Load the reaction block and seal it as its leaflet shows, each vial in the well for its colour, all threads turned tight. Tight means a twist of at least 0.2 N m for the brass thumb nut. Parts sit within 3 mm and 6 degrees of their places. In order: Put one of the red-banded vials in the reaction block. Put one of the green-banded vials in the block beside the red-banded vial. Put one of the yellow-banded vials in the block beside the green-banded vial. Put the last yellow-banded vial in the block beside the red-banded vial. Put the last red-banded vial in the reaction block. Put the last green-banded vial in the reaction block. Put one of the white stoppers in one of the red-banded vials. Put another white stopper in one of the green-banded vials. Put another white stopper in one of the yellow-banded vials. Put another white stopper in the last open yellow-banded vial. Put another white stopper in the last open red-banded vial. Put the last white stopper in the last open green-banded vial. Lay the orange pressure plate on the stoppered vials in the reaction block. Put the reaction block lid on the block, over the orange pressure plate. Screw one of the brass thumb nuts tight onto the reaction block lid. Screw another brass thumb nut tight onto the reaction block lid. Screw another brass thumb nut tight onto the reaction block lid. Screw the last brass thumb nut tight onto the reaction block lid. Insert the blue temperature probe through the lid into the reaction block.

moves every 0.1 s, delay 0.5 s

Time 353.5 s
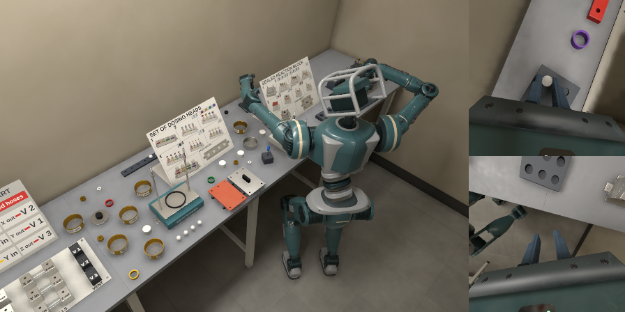C545 R675775636501600500532500595027e738735598 L531812694528588538580500440019e523752599

L489484454500510500500
L489484453499510500500
L489485453499511500500
L491484453500511500500
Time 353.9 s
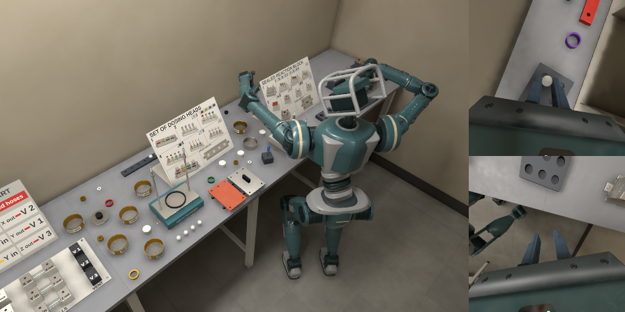C545 R675775636501600500532500595027e738735598 L531804690528588537579500438019e519747596

L496483453500513500500e479508461
L501483452499514500500
L506484452499516500500
L511483454499517500500
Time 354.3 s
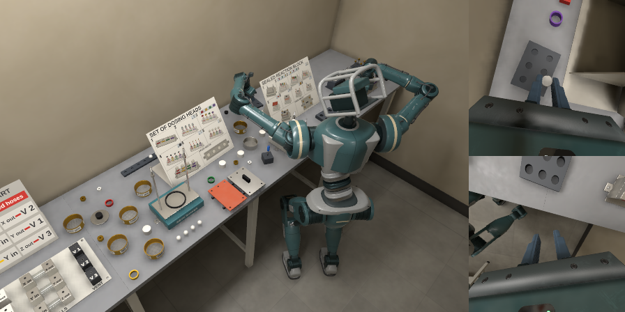C545 R675775636501600500532500595027e738735598 L526797671533588533570501428019e506740579

L516484455499519500500
L519485458499519500500
L522487463499519500500
L525489468499519500500
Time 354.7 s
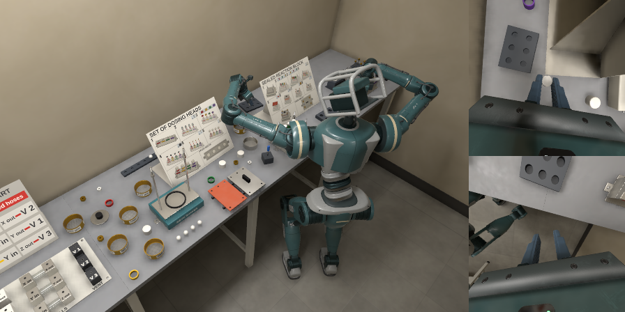C545 R675775636501600500532500595027e738735598 L524790650539588526555501417019e497742561

L527492474499520500500
L527494478499519499500
L528495482500519499500
L530497485500519500500e505487512
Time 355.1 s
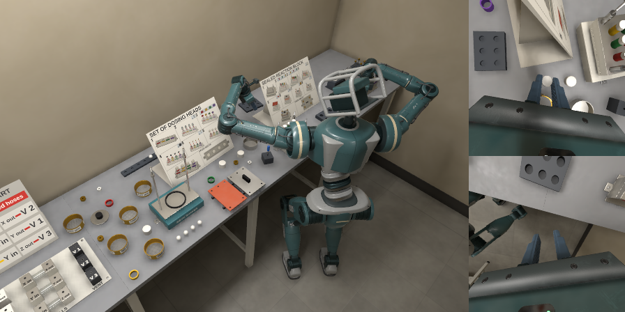C545 R675775636501600500532500595027e738735598 L531783631544589515531501405019e493746550

L531499489499519500500
L531499492500519500500
L532500494500519499500
L532501494500518499500
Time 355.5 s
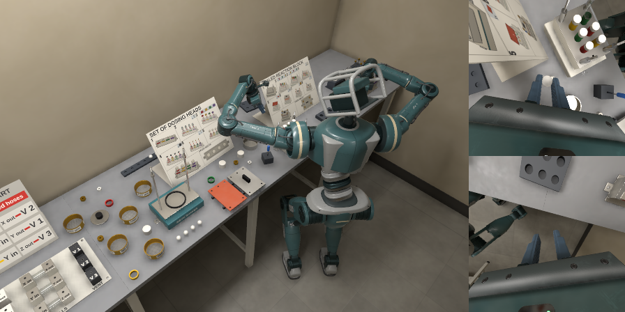C545 R675775636501600500533500595027e738735598 L542780619546589502503500400019e493745549

L532501494500518500500
L531501495500519500500
L531502495500518499500
L532503493500518499500
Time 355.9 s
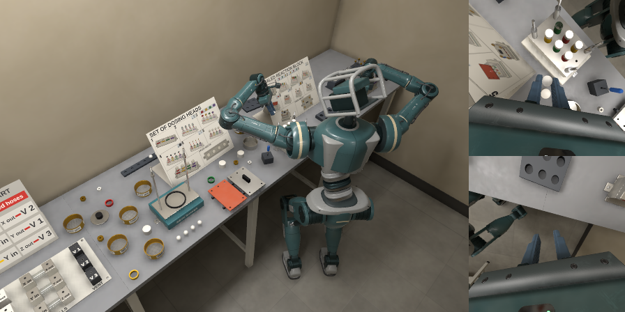C545 R675775636501600500532500595027e738735598 L556779614545589488474500403019e495740555

L535508489500516500500
L534513486500513500500e517492522
L527514485500508500500
L517512488500503499500
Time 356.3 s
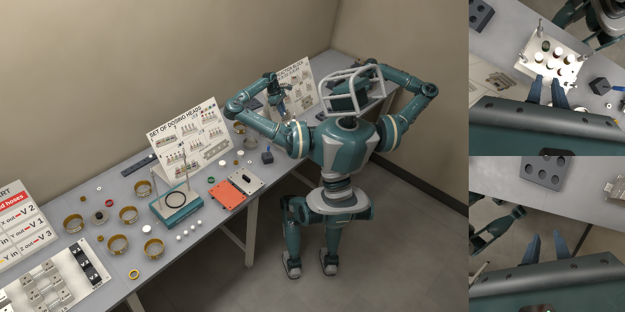C545 R675775636501600500532500595027e738735598 L569779612540589476448500415019e501735567

L507507494500501499500
L502502498
hold
hold
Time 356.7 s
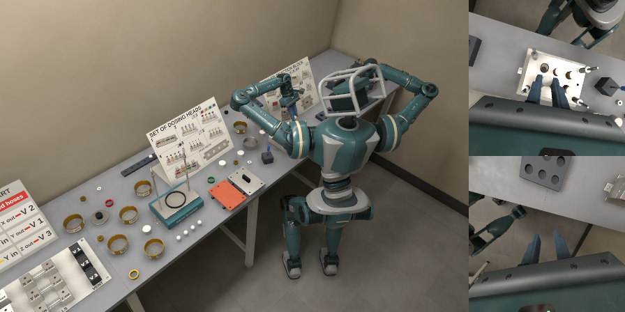C545 R675775636501600500532500595027e738735598 L584783608533589467429500429019e508731578

hold
L500502501
L500504501
L501505501
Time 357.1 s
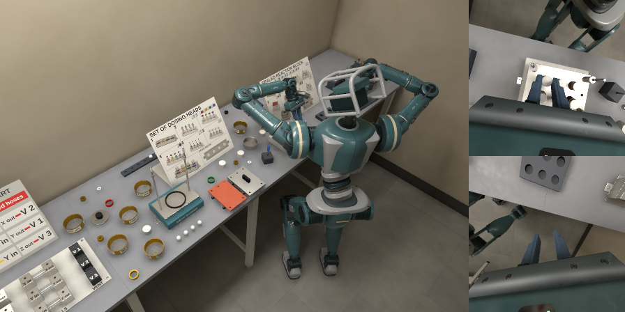C545 R675775636501600500532500595027e738735598 L589786604532588466427500432019e510731580

L501506500
L500506500
L499506500
L500505500
L500505500
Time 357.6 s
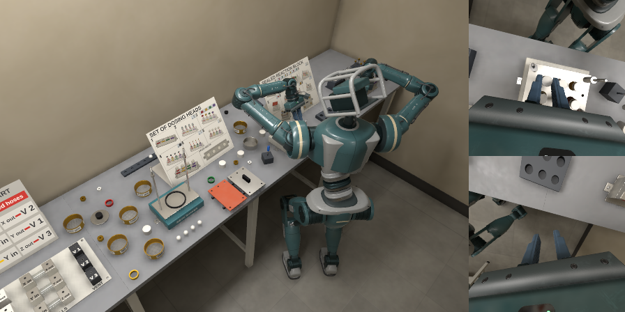C545 R675775636501600500532500595027e738735598 L589787605532588466427500432019e510732581

hold
L500500500
hold
hold
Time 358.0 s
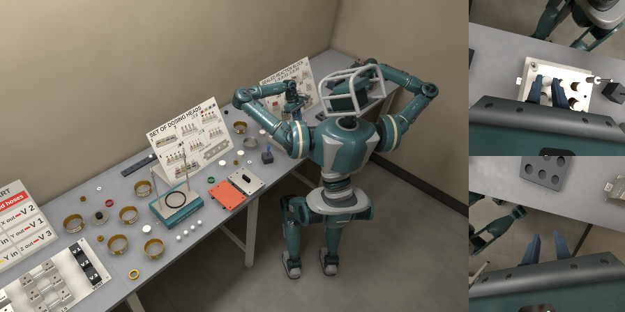C545 R675775636501600500532500595027e738735598 L589789605532588466427500432019e510733581

hold
hold
hold
L500500500500500500510
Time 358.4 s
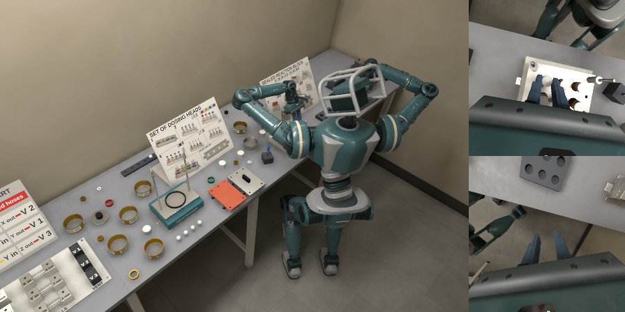C545 R675775636501600500532500595027e738735598 L589790605532588466427500432019e510733581

L500500500500500500508
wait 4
L500500500500500500510
L499492500501500501500
L497480499502500502500
L491475498505500505500
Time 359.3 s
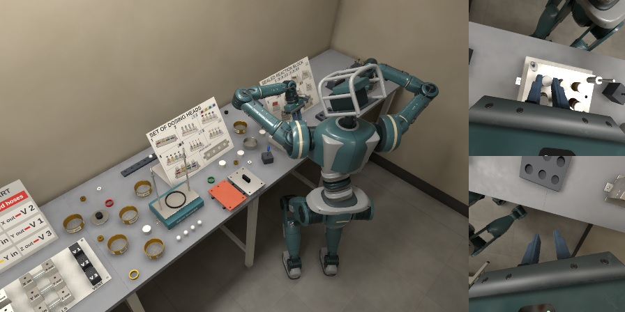C545 R675775636501600500532500595027e738735598 L589790605532588466427500432022e510733581

L485477497510500509500
L482478496512500511500
L481478496512500512500
L481479497513500512500
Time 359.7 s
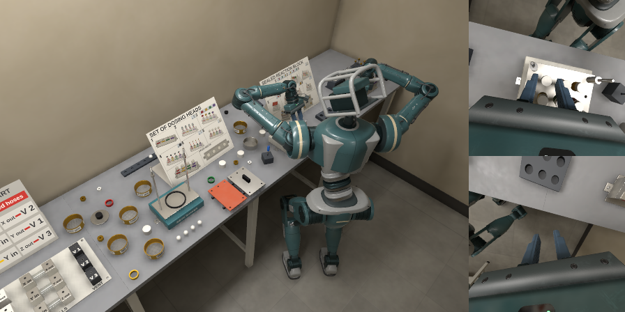C545 R675775636501600500532500595027e738735598 L589789605531589466427500432037e510732581

L481479497513500512500
L483481497510500510500
L488486498507500508500
L493492499505500505500
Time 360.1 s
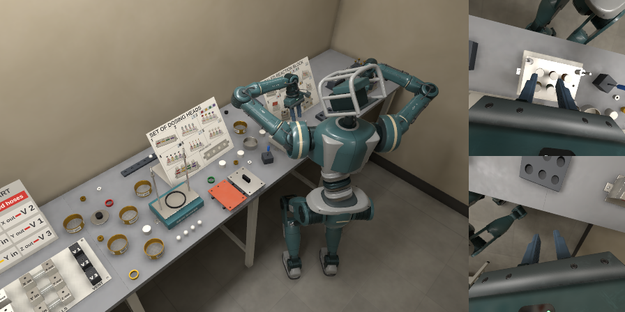C545 R675775636501600500532500595027e738735598 L583778603521595478427500432037e509726575

hold
hold
L500500500
hold
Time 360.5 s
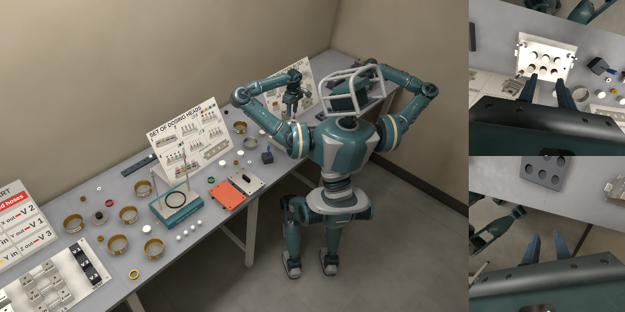C545 R675775636501600500532500595027e738735598 L575769602504600496427500431037e508721567

B497501502
B489505505
B479509509
B470513514
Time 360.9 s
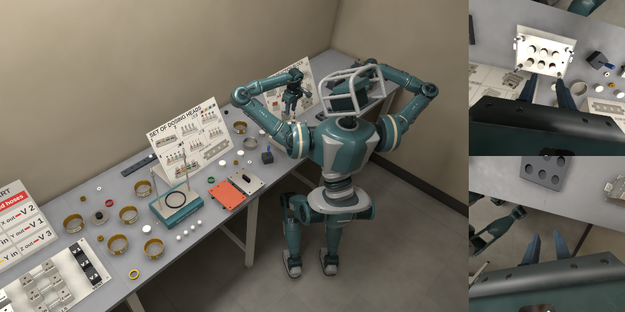C545 R675775636501600500532500595027e738735598 L574767601500600500427500431037e508719566

B461516518
B454519521
B449521524
B444523526
B441524527
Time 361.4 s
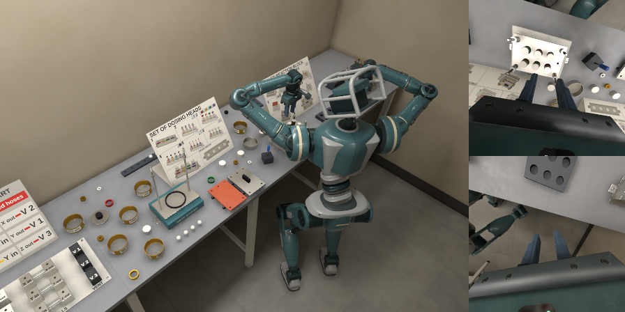C545 R672775632501600499531500595027e735735595 L571767596500600500428500430037e506719559

B441524528
B441524528
B443523526
B447522524
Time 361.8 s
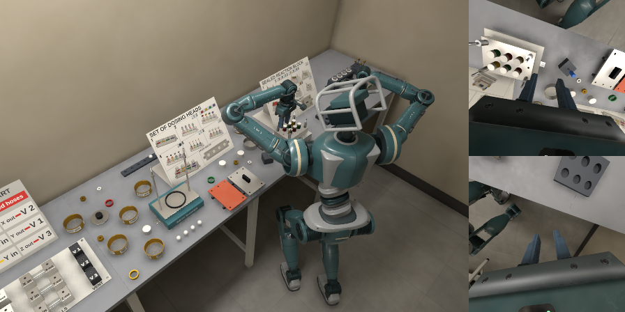C545 R660775614501600500525500597027e725735581 L561767571500600500433500426037e498719530

B453520522
B459517520
B467513516
B476510511
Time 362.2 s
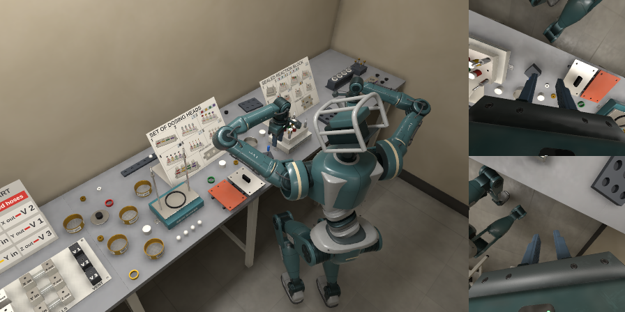C545 R645775589501600500516500599027e713735561 L550767537500600500440500420037e491719491

B485506507
B494503503
B500503501
B502505502
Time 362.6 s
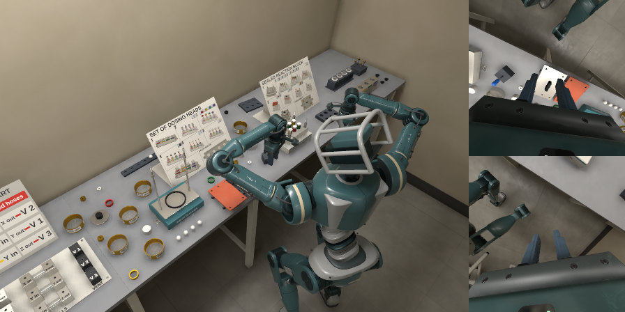C545 R634775567501600500509500600027e704735545 L543767509500600500445500416037e488719459

B501509505
B501514507
B502518509
B502522511
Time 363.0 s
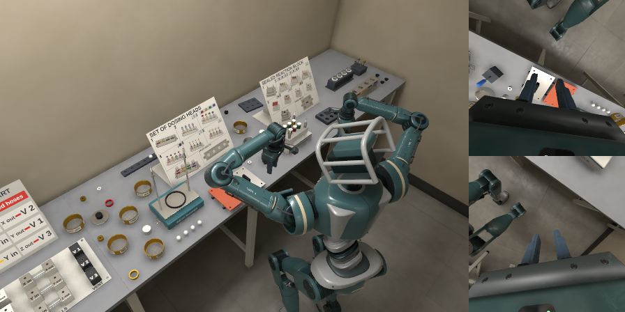C545 R631775559501600500507500600027e701735539 L542767499500600500448500415037e488719448

B502525512
B503527513
B504529514
B504531516
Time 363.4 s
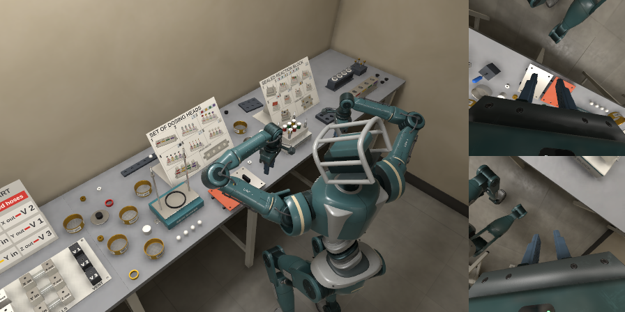C545 R626775559501600500505500600027e696735539 L537767498500600500449500414037e484719446

B503534517
B504535517
B504536517
B504537518
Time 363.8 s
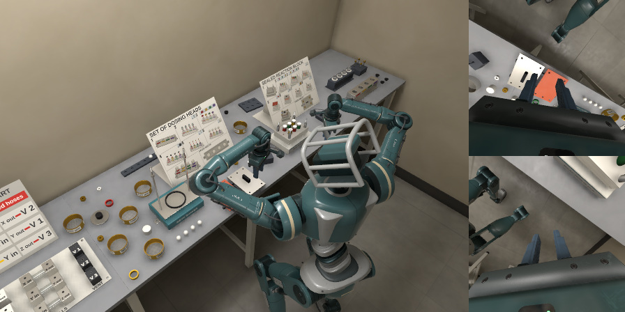C545 R611775556501600500502500600027e682735539 L525767492500600500452500412037e473719438

B504537519
B504537518
B504536517
B504535517
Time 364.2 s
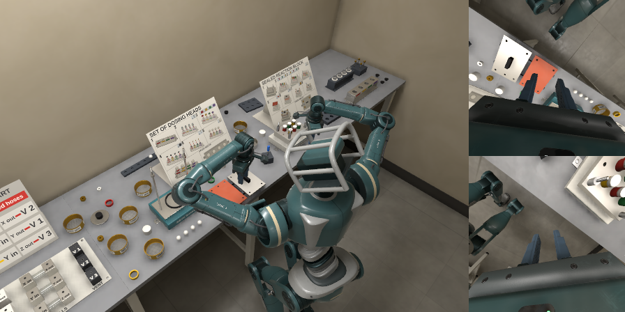C545 R590775552501600500497500600027e663735539 L508767483500600500456500410037e459719427

B504533517
B504531516
B503529514
B503526513
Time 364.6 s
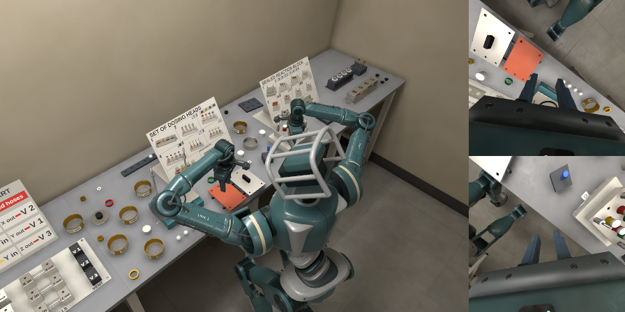C545 R568775546501600500491500600027e641735537 L490767473500600500462500408037e444719414

B503523512
B502520510
B502517508
B502513506
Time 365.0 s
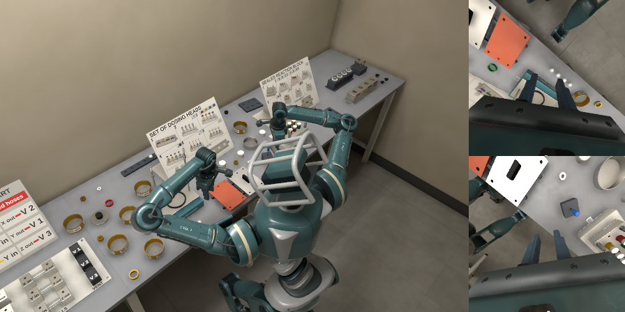C545 R548775540501600500486500599027e621735535 L474767463500600500467500406037e431719401

B501509504
B500505502
hold
hold
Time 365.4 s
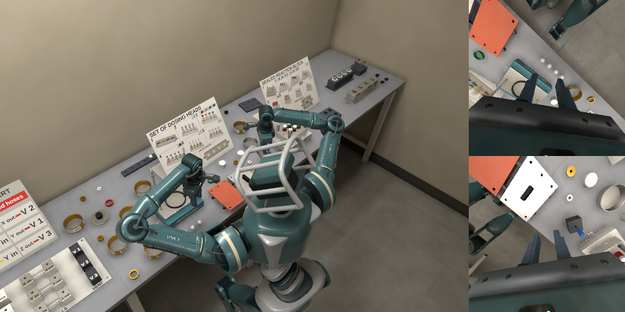C545 R534775535501600500482500598027e608735532 L463767455500600500470500405037e423719391

hold
hold
hold
R500499500 L500499500
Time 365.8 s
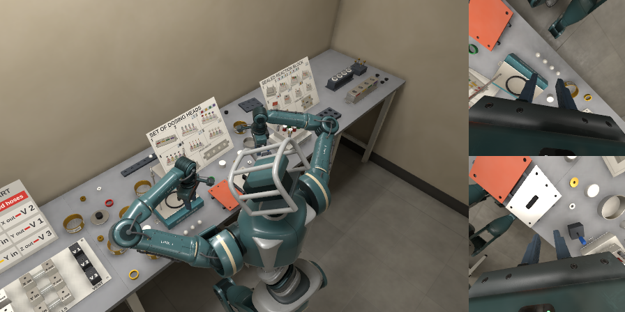C545 R529775532501600500481500598027e602735531 L458767451500600500471500404037e419719388

R500493500e500493500 L500493500e500493500
R500484500e500484500 L500484500e500484500
R500477500e500478500 L500477500e500478500
R500475500e499477500 L500475500e500477500
R500476500e499477500 L500476500e500477500
